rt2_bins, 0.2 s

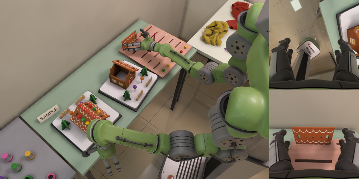R 662 -433 61, 94 -27 -22, -27 -96 3, 126, tips 18 -83 141, 18 83 141, -18 83 141, -18 -83 141. L 459 337 136, 0 0 -100, 74 -67 0, 126, tips 18 74 147, 18 -74 147, -18 -74 147, -18 74 147. Base. Camera 236 586 1100, 21 -52 -83, -92 -38 0

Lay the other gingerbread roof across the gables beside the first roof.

0 128 128 123 130 122 125 0 128 128 128 128 128 128 128 128 128 128 128 128 128 128 128 128 128 128 0 128 128 128 128 128 128 128 128 128 128 128 128 128 128 128
